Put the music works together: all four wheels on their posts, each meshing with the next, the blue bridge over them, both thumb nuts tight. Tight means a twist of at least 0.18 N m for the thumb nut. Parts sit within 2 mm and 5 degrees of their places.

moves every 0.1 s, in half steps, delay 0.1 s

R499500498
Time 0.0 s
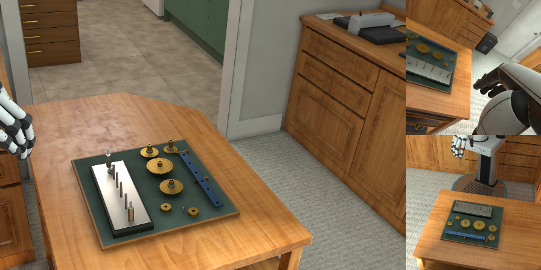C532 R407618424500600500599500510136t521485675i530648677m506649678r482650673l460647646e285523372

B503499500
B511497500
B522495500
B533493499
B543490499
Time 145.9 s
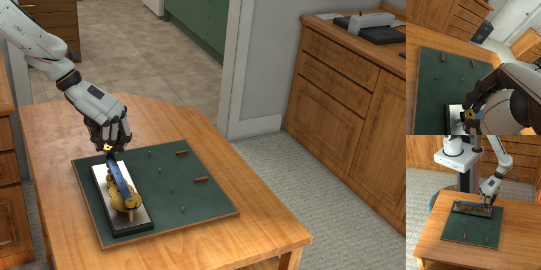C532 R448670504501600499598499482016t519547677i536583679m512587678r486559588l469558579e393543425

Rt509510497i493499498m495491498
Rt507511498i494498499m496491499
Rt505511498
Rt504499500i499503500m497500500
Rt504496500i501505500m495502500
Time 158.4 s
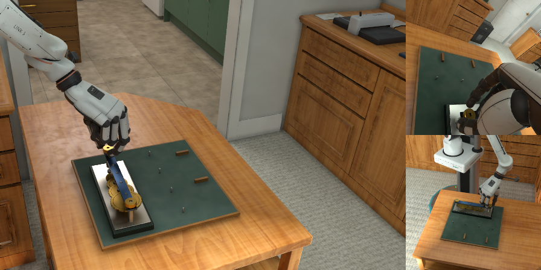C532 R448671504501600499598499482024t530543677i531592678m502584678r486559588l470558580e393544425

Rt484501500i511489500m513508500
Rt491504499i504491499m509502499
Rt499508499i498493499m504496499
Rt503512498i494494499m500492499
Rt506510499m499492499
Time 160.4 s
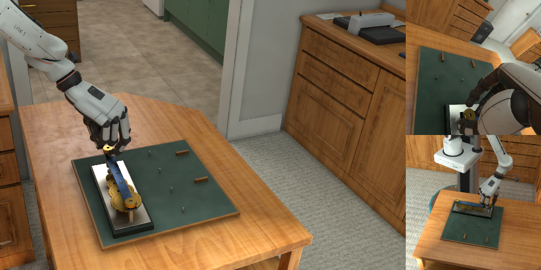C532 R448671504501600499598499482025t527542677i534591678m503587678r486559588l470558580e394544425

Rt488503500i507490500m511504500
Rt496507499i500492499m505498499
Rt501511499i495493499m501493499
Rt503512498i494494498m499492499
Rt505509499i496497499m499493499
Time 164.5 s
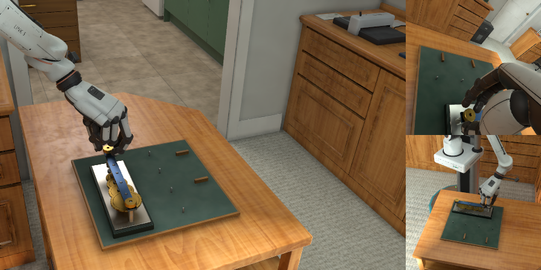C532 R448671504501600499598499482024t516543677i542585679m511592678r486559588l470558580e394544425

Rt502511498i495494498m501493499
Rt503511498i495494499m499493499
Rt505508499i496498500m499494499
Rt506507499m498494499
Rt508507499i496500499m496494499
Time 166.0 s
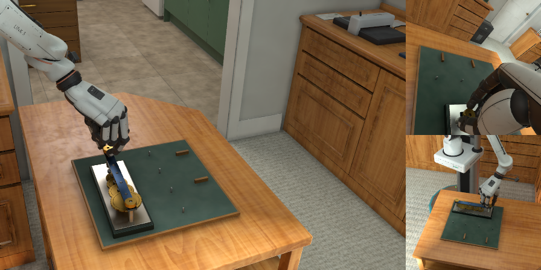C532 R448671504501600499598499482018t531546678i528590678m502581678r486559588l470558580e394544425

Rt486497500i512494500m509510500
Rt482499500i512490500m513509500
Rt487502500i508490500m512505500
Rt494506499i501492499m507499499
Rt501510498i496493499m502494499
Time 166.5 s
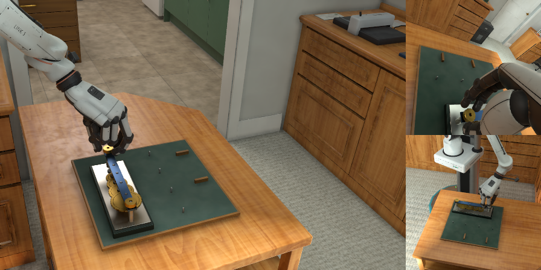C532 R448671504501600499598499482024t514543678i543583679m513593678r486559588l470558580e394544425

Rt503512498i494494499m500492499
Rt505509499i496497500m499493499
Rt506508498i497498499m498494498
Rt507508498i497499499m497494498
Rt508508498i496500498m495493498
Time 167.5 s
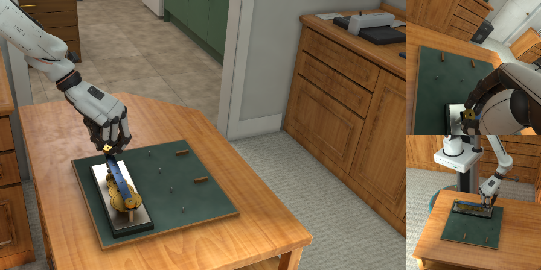C532 R448671504501600499598499482018t524546677i531586678m508584678r486559588l470558580e394544425

Rt505502500i498502500m497499500
Rt504498500i501504500m495502500
Rt503497499m496503500
Rt498496499i505501499m500506500
Rt490496500i510496500m507509500
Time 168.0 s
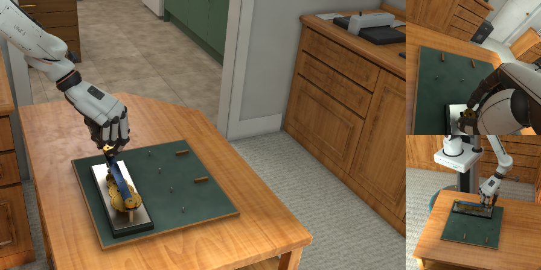C532 R448671505501600499598499482020t531545677i529592679m501582678r486559588l470558580e394544425

Rt484498500i513491500m512510500
Rt484501500i511489500m513508500
Rt491505499i504491499m508502499
Rt498509499i498493499m504496499
Rt503512499i494494499m500492499
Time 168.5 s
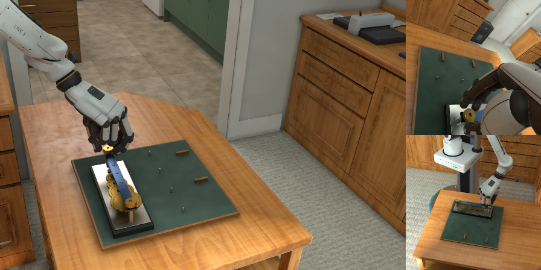C532 R448671504501600499598499482022t513544677i544581678m515593678r486559588l470558580e394544425

Rt505510499m499492499
Rt506509499i496497499
Rt507508498i496498499m497494499
Rt508508498i495499499m496494499
Rt509509497i494500498m494493498
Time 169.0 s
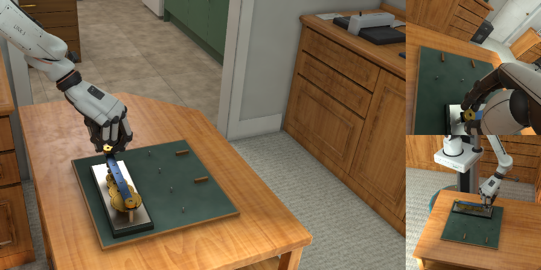C532 R448670505501600499598499482016t515547677i539580679m516588678r486559588l470558580e393544425

Rt509510497i494499498m494492498
R499500498t509510497i493499498m494492498
Rt508511498i494498499m496492499
Rt506511498i494497499m497492499
Rt504501500i497501500m497498501
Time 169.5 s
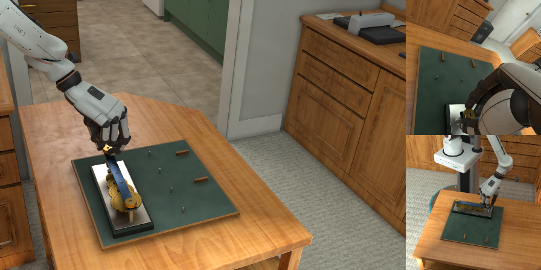C532 R448671504501600499598499482016t527548677i530588679m506581677r486559588l470558580e394544425

Rt504498500i499503500m496501501
Rt503496499i501504499m495503500
Rt500496500i504503500m498505500
Rt492496500i509499500m504508500
Rt485497500i512493500m511510500
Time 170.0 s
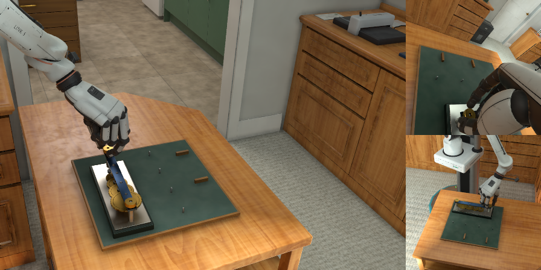C532 R448671504501600499598499482021t532545677i529592678m500582678r486559588l470558580e394544426

Rt483500500i512489500m514509500
Rt488503500i506490500m510504500
Rt496507499i500492499m505498499
Rt502511499i495493499m501494499
Rt504511498i495494498m500492498
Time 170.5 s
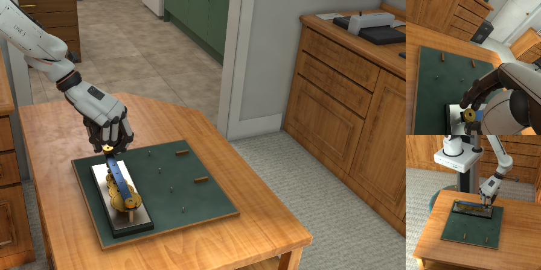C532 R448671504501600499598499482020t513545677i543580678m516592678r486559588l470558580e394544426

Rt505508499i496497499m499494499
Rt506507499i497498499m498494499
Rt507507498i496499499m496494499
Rt509508498i495500499m495493499
Rt510508497i494500498m494493498
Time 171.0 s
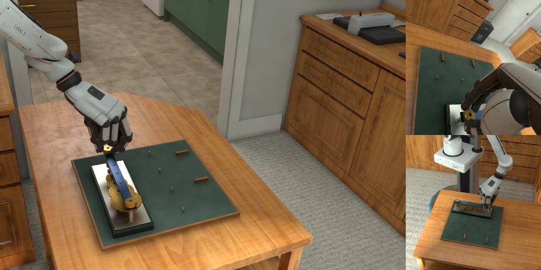C532 R448671504501600499598499482015t515548677i538580678m515588678r486559588l470558580e394544425

Rt510509497i493500498m494492498
Rt509510497i493499498m495492498
Rt507511498i494498499m496492499
Rt505511498i496497499m498493499
Rt504500500i499502500m497499501
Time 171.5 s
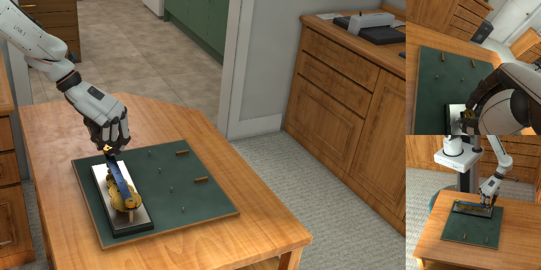C532 R448671504501600499598499482016t527547677i529587678m505581677r486559588l470558580e394544426

Rt504497500i501505500m496502501
Rt502496500i502504500m496503500
Rt496496500i506501500m501507500
Rt488497500i511495500m508509500
Rt483499500i512490500m513510500
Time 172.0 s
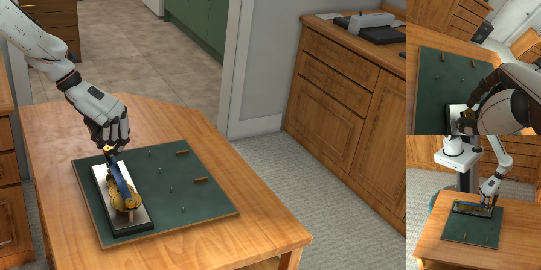C532 R448671504501600499598499482023t530544677i530592678m501584678r486559588l470558580e394544426

Rt486501500i509489500m512506500
Rt493505499i503491499m508501499
Rt500509499i497493499m503495499
Rt503512499i494494499m500492499
Rt505509499i495497499m499492499
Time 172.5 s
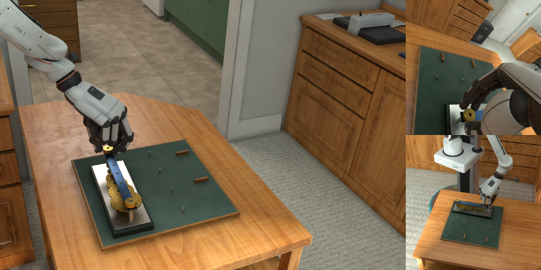C532 R448671504501600499598499482017t513547677i542579678m516591677r486559588l470558580e394544426

hold
Rt507507498i497499499m497494498
Rt508508498i496500499m495493498
Rt509508498i494501499m494492498
Rt510509497i494500498m494491498
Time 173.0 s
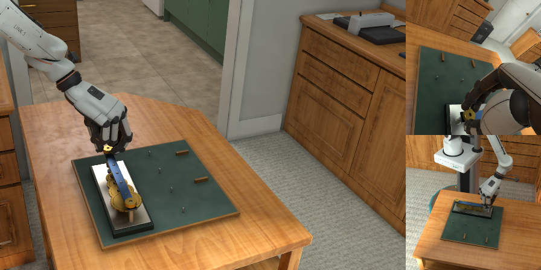C532 R448671504501600499598499482016t516547677i538581678m514588678r486559588l470558580e393544426

Rt509510497i493500498m494491498
Rt508511497i494498498m495490498
Rt506511498i495497499
Rt505502500i497501500m497497500
Rt504499500i500504500m496501500
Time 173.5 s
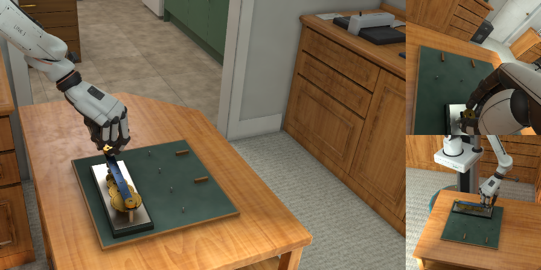C532 R448671504501600499598499482017t528547677i528588678m505581678r486559588l470558580e394544426

Rt503497499i501504499m495502500
Rt499497499i505502500m499505500
Rt491496499i509497500m505508500
Rt484498500i513492500m512510500
R499500498t483500500i511489500m513508500
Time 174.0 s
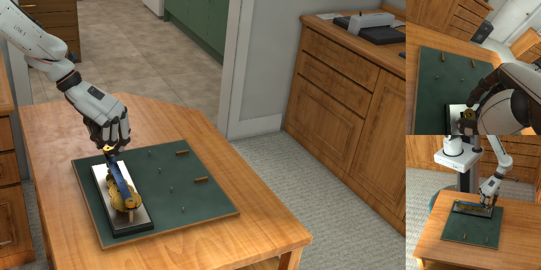C532 R448671504501600499598499482024t529543677i533591678m502586678r486559588l470558580e394544426

Rt490503500i505491500m510503500
Rt497508499i499493499m505497499
Rt502511499i495493499m501493499
Rt503511499i495494499m499492499
Rt505509499i496497500
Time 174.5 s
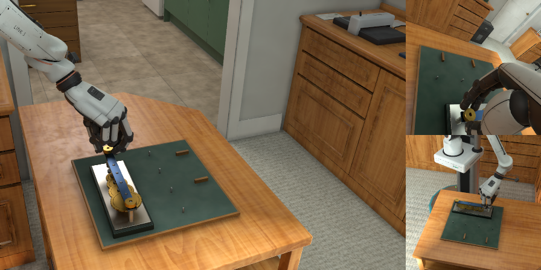C532 R448671504501600499598499482016t513547677i541578678m517590677r486559588l470558580e394544426

Rt507508498i496498499m497493498
Rt508508498i496500499m496493498
Rt509508498i495500498m494492498
Rt510509497i494500498m494492498
Rt510510497i493499498m494491498
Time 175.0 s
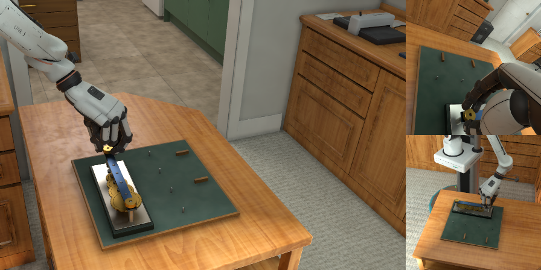C532 R448671505501600499598499482017t517546677i537583679m513588678r486559588l470558580e394544426

Rt509511497i493498498m495491498
Rt507511498i494497499m496492499
Rm498493499
Rt503499500i499502500m497501501
Rt503496500i501504500m495503501
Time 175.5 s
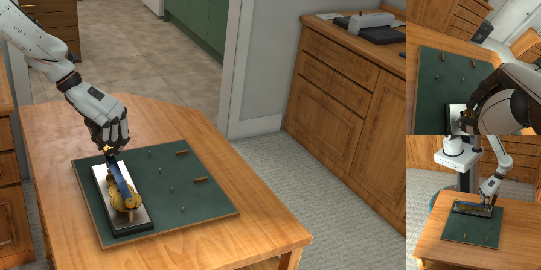C532 R448671504501600499598499482015t529548677i528589679m505579677r486559588l470558580e394544426

Rt501495499i503503499m497505500
Rt495495500i507499500m502508500
Rt487497500i512494500m509510500
Rt483500500i512490500m513509500
Rt486502500i508490499m511505500
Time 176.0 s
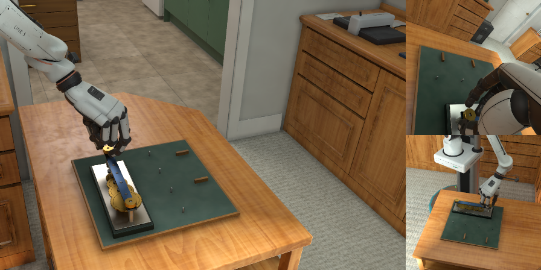C532 R448671505501600499598499482025t526542677i535590679m505588678r486559588l470558580e394544426

Rt494506499i501492499m507499499
Rt501510499i496493499m502494499
Rt504512499i494494499m500492499
Rt505509499i496497499m499493499
Rt506508499i497498499m498494499
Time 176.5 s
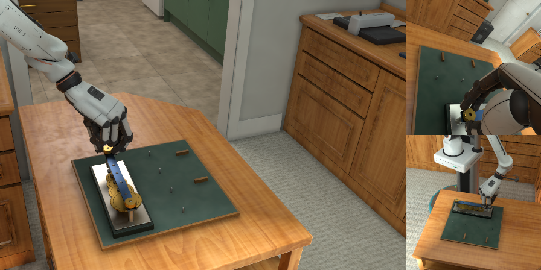C532 R448671505501600499598499482014t513548677i540578678m516589678r486559588l470558580e394544426

Rt507507498i497499499m497494498
Rt508507498i495500499m495494498
Rt509508498i494500499m494493499
Rt509509498i493500499m494492499
Rt509510498i493499499m495491499
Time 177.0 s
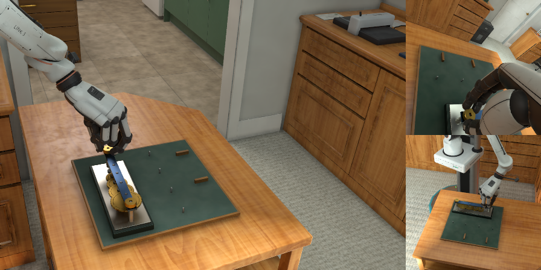C532 R448671504501600499598499482017t519547677i536583678m511586678r486559588l470558580e394544426

Rt508511497i494498498m496491498
Rt506511497i495497498
Rt505501500i498502500m497499500
Rt504497500i500504500m495502500
Rt503496500i502504500
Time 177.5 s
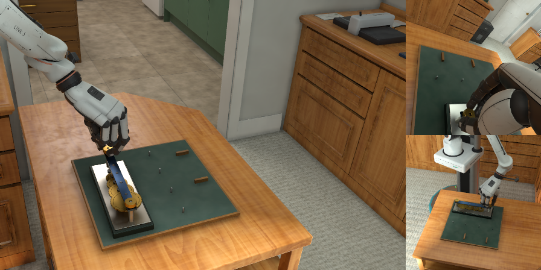C532 R448671504501600499598499482016t529548677i527589678m504580678r486559588l470558580e394544426

Rt497496499i506502499m500505500
Rt489496500i510496500m507509500
Rt483498500i513491500m512510500
Rt484500500i510489500m513508500
Rt491504500i504491500m509502500
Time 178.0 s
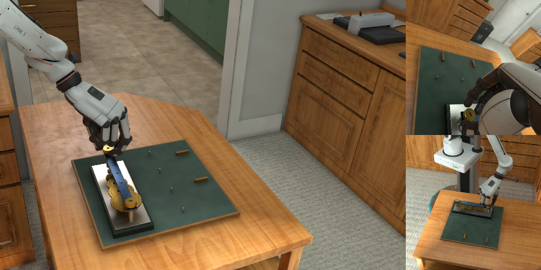C532 R448671505501600499598499482026t521542677i538588679m508590678r486559588l470558580e394544426

Rt499509499i498493499m504496499
Rt503512498i494494499m500492499
Rt506510499m499492499
Ri497498499
Rt506507498i497499499m497494498
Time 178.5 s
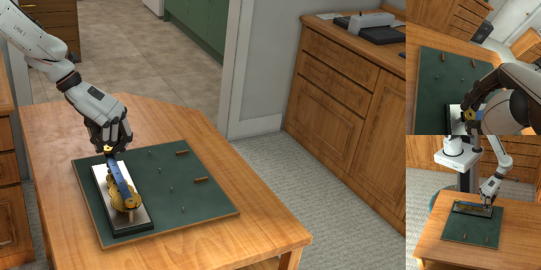C532 R448671505501600499598499482014t514548677i539578678m516589678r486559588l470558580e394544426

Rt508508498i496500499m496493498
Rt509508498i495500499m494492498
Rt510508498i494500499m494491499
Rt510509497i493500498m494491498
Rt509511497i493499498m495490498
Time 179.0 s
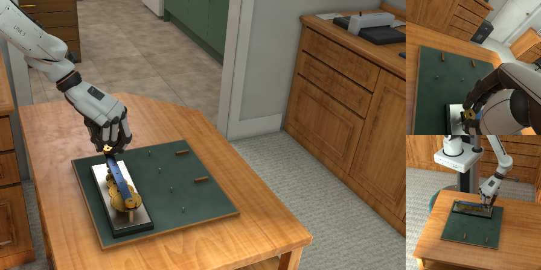C532 R448671504501600499598499482017t520547678i535584679m510586678r486559588l470558580e394544426

Rt507511497i494498498
Rt504502500i497502500m497497500
Rt503499500i500503500m496500500
Rt503497500i501505500m495502500
Rt500497500i504503500m498503500
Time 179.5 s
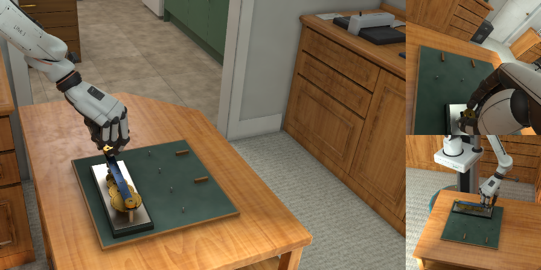C532 R448671504501600499598499482018t530546678i528590678m503581678r486559588l470558580e394544426

Rt493496500i508499500m504507500
Rt485498500i512492500m511510500
Rt483500500i512489500m513509500
Rt488503500i507490500m510504500
Rt496507499i500492499m505498499
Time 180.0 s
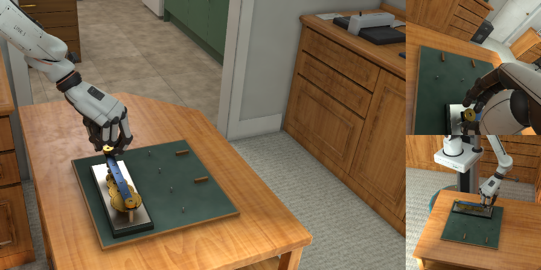C532 R448671505501600499598499482024t515543677i543584679m513593678r486559588l470558580e394544426

Rt502510498i495493499m502493499
Rt504511498i494494499m500492499
Rt505509499i496497500m499493499
Rt506508499i497498499
Rt507508498i496499498m496493498
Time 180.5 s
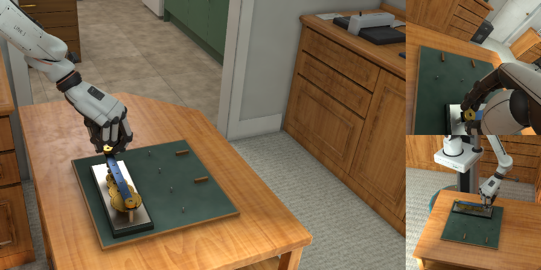C532 R448671505501600499598499482015t514548677i539578679m516589678r486559588l470558580e394544426

Rt509508497i495500498m494493498
Rt510509497i494501498m493492498
Rt510510497i494500498m494491498
Rt509511498i493499499m495491499
Rt508511498i494497499m496491499
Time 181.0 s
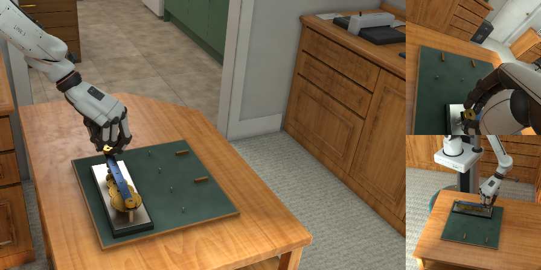C532 R448671504501600499598499482018t522546677i534586678m509585678r486559588l470558580e394544426

Rt506511498i495496499m498492499
Rt504500500i499501500m497500500
Rt504497499i501504499m495503500
Rt502496499i503503499m496504500
Rt496496500i506500500m501507500
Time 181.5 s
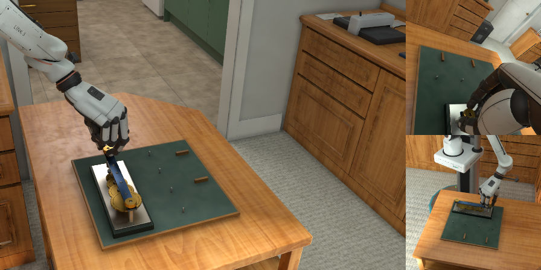C532 R448671504501600499598499482018t531546677i528591679m503580678r486559588l470558580e394544426

Rt488496500i511495500m508509500
Rt483499500i512490500m513510500
Rt485502500i509489500m512506500
Rt492505500i503492500m508501500
Rt499509499i497493499m503495499
